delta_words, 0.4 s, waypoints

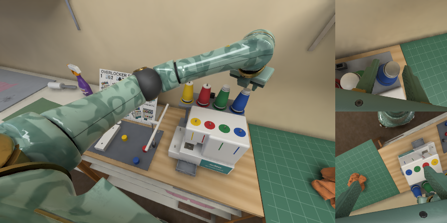R 244 2 86, 0 100 0, -87 0 49, 110. L 310 272 423, 46 76 45, 70 0 -72, 42. Base. Head 30 45. Camera 645, 0 70 71, 100 0 0

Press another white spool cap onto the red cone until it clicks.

R left 1 tipaway 0 L left 91 up 6 near 1 tipnear 1 ccw 12 tipleft 1
